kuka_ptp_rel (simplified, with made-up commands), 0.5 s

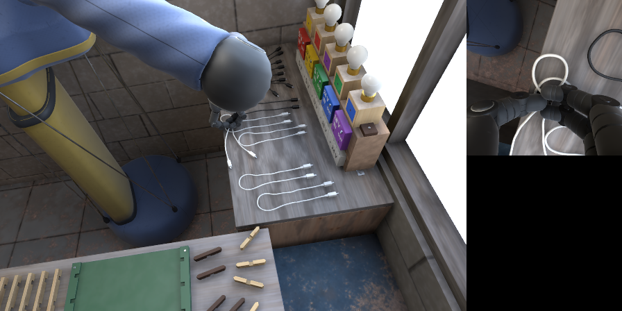R joints 67 51 -112 117 -60 -31 150, 482 -278 792, -1 -1 -100, 100 1 -1, 0, tips 0 -8 159, 15 4 159, -15 5 160. Torso joints 906. Camera 297 -1047 1683, 14 57 -81, 93 -36 -10

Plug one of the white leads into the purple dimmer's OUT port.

PTP_REL {A1 -0.24, A2 -0.19, A3 0.07, A4 -0.61, A5 0.30, A6 0.09, A7 -0.45}
